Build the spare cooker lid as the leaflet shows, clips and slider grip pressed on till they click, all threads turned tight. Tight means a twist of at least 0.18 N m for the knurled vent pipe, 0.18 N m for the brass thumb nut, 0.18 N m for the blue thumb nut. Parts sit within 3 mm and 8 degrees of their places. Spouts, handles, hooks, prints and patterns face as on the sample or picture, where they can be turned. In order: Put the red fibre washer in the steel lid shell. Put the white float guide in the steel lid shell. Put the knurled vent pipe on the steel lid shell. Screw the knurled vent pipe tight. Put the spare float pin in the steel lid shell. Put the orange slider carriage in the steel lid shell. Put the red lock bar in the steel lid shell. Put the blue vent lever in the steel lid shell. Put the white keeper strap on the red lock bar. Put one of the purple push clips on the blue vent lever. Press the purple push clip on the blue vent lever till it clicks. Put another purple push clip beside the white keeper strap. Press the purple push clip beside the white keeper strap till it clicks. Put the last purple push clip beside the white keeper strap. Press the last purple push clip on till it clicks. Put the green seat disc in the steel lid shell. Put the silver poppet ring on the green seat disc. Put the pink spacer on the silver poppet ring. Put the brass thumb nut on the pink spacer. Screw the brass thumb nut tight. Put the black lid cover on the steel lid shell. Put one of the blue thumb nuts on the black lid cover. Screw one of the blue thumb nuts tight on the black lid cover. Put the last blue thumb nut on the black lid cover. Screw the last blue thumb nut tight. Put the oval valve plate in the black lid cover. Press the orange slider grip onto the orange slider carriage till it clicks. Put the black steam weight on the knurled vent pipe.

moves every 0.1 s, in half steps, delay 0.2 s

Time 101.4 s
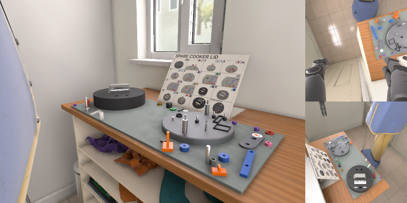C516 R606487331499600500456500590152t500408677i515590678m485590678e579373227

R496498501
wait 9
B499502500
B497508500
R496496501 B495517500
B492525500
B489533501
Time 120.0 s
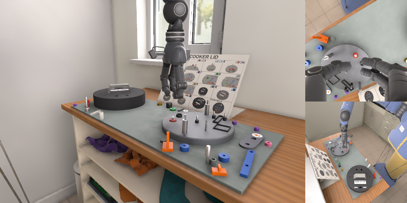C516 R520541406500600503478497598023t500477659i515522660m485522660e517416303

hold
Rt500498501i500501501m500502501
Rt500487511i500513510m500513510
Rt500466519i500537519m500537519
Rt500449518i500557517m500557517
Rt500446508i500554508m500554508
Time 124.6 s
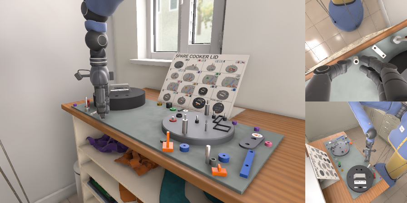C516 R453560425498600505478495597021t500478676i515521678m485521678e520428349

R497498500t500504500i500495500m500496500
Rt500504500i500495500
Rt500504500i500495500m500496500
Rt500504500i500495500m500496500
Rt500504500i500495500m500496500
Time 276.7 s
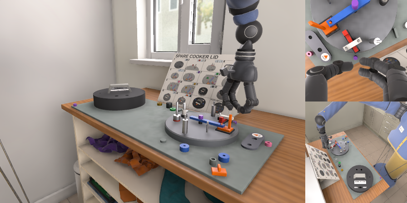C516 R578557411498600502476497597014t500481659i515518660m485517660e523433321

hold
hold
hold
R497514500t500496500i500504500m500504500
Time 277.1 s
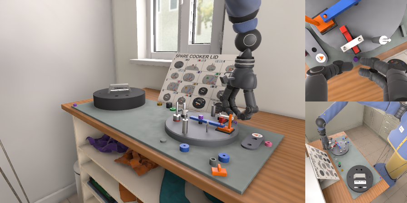C516 R578562411499600502475498597014t500481659i515518660m485517660e524436322

R497528500
R497528500
R499518501501500499500m500502500
R496508501
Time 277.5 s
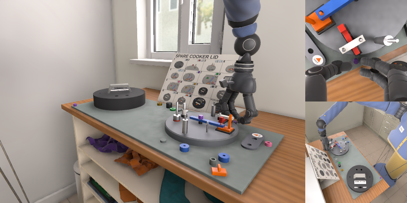C516 R578566411499600502476498597020t500478659i515521660m485520660e524439322

hold
hold
hold
Rt500505500i500496500m500496500
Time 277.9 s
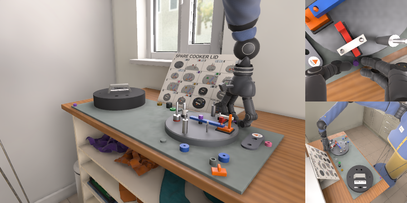C516 R578568411500600503476497597022t500477659i515521660m485522660e524440322

Rt500506500i500495500m500495500
Ri500495500m500495500
Rt500504500i500495500m500495500
Rt500503500i500495500m500495500
Rt500503500i500495500m500495500
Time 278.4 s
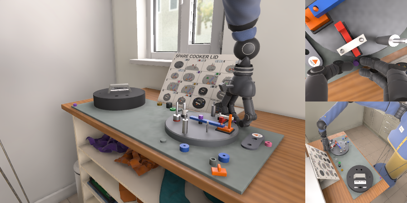C516 R578568411499600503476497597013t500482659i515517660m485517660e524440322

Rt500498500i500500499m500495500
Ri500501499m500495500
Rm500495500
Rt500502499i500498500m500500499
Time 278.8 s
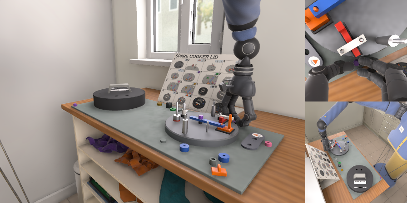C516 R578568411500600503476497597007t500484659i515514661m485512660e524440322

Rt500504498i500496499m500500499
Rt500505498i500495499m500500499
hold
hold
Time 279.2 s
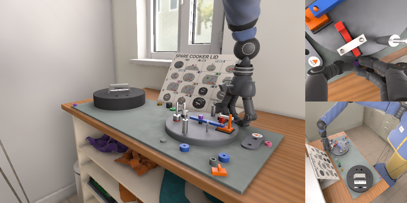C516 R578568411499600503476497597006t500483658i515514660m485509659e524440322

R499482501
R497466500500502500500t500503499
R494450500500512500500i500495498
R487444498500526500500e496476493
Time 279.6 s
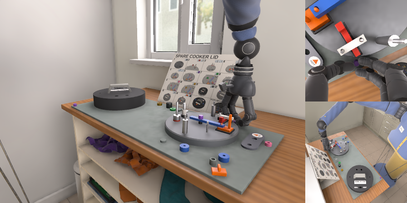C516 R578567411499600503476497597005t500484658i515514660m485509659e524440322

R477446497500552500500
R466454493500576500500
R459468489500586500500
R452482487499586501500
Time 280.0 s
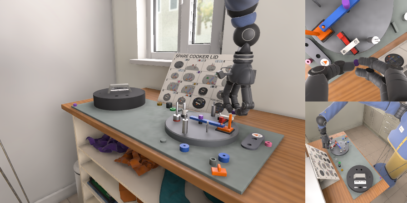C516 R576556410500600503497497600004t500485658i515514661m485509659e523435318

R451494489500580503500
R458502493501562501500e499500484
R471508492500544500500e496476498
R484506498500522500500
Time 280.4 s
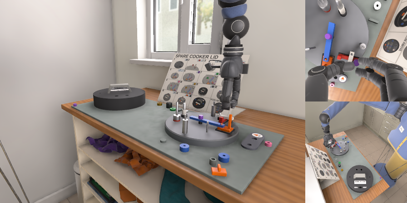C516 R567552408502600502556497583004t500485658i515514661m485509659e523439310

R493506501
R499502501
R499500499
R497498500
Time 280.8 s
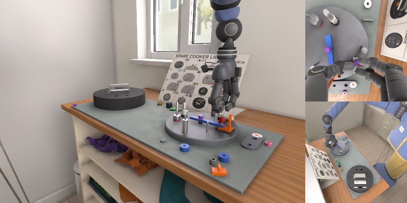C516 R563554407502600502572497569004t500485658i515514661m485509659e523435309

hold
hold
hold
R497498500
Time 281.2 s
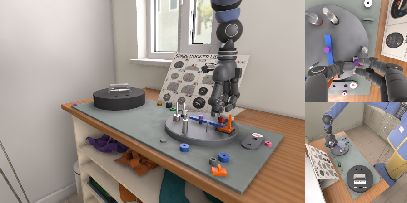C516 R563555407502600502572497570004t500485658i515514661m485509659e523436309

R496500498
R494500500
R496500501
R497502500
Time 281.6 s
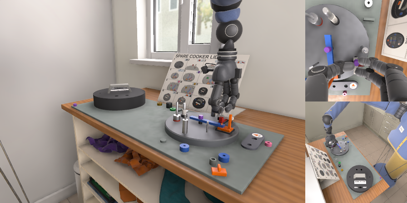C516 R563555407502600502572497570004t500485658i515514661m485509659e523436309

R499502499
R499502499
R497504500
R496506501
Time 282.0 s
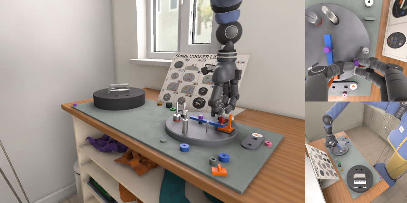C516 R563556407502600502572497570004t500485658i515514661m485509659e523436309

hold
hold
R497498500i500494497m500499500
R497500500t500507497i500491495m500495498
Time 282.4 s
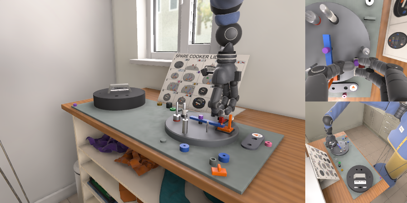C516 R563557407502600502572497570004t500485658i515514661m485509659e523437309

R496504498t500513493i500486492m500491495
R496506498t500517490i500483490m500489493
R496512498m500492495
R494516500i500481489
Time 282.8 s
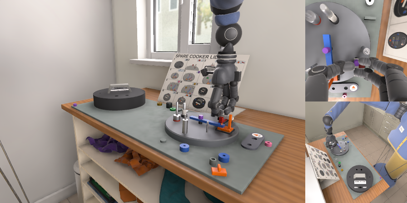C516 R562557406502600502572497570001t500486658i515515660m485503656e523437308

R494520500t500516491
R494524500t500516490i500481492
R497526500
R497522500
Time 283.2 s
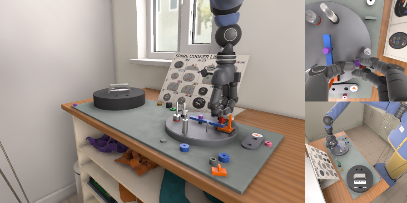C516 R562558406502600503572496570000t500487657i515516660m485500654e523438308

Rt500514493i500483495
R497520500
hold
hold
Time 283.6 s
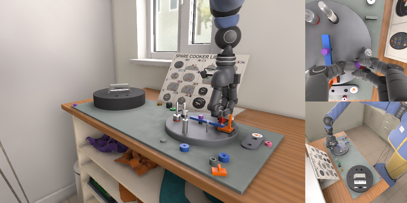C516 R562559406502600503572496570000t500489655i515515657m485500654e523439308

R497522500
R497526500
R497528500
R496530498
hold
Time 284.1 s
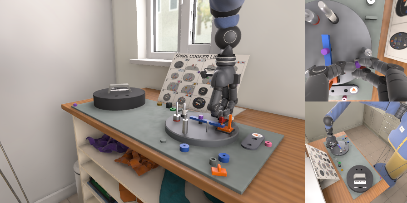C516 R562559407503600503572496570000t500489655i515515657m485500654e523439308

hold
R497522497t500510496i500487498e502506514
R497516497t500503499i500495500m500499500
R497508497t500499500i500499500m500501500
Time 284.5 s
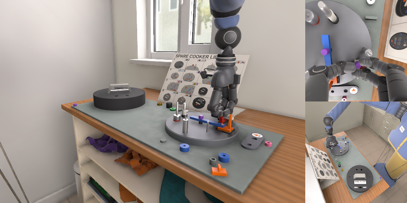C516 R562559407502600503572496570000t500489654i515515656m485499654e523440308

R496504498t500498500i500501500m500502500
R496500498t500497500i500502500m500504500
R496494498i500502501
R496482498
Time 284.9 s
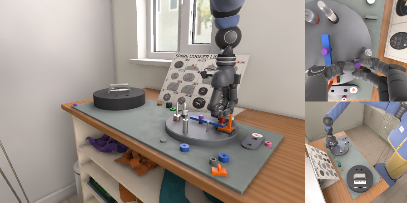C516 R562559407502600503572497570000t500486654i515516656m485500653e523438308

R494470500
R496466501t500501500
R497470506
R502480514
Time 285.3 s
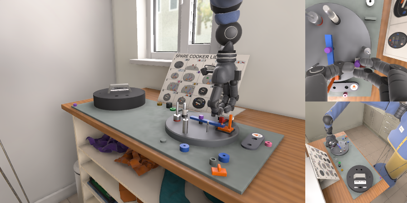C516 R562556406502600502572497570004t500485655i515518657m485503654e523437308

R508490520t500501500
R509498521
R509502519
R504506513t500501500e502504523
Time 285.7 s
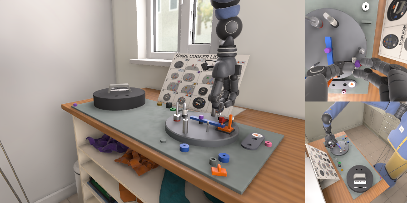C516 R564552409502600502572497570003t500485655i515518657m485503654e523435310

R498508504500500500500
R496508501i500499500
R497508500
R497508500
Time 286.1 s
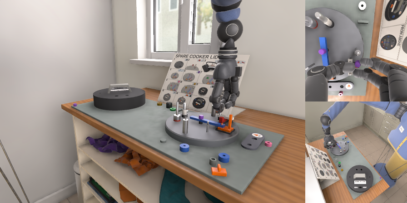C516 R565554411502600502572497570002t500486655i515518657m485503654e523435314

R497508500
R497508500t500501499
R497508500i500499499
R496506501
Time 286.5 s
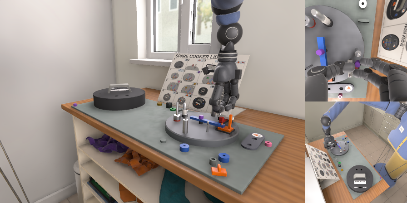C516 R565557411502600502572497570002t500486655i515518657m485503654e523437314

R497506503
Rt500499501
R497504500t500499502
hold
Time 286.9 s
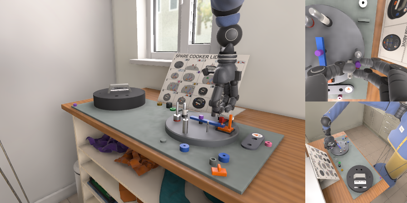C516 R565558411502600502572497570001t500487653i515518657m485503654e524438314

R497504500t500498503
hold
hold
R497508500t500498503i500498499
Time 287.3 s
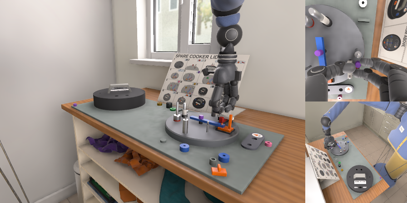C516 R565558411502600502572497570001t500487653i515518657m485503654e524438314

R497510500t500497504
R497510500
Rt500497505
hold
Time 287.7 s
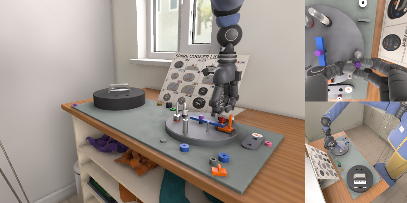C516 R565558411502600502572497570001t500487652i515518657m485503654e524438314

Rt500496506i500498500
hold
hold
R497514500
R497518500
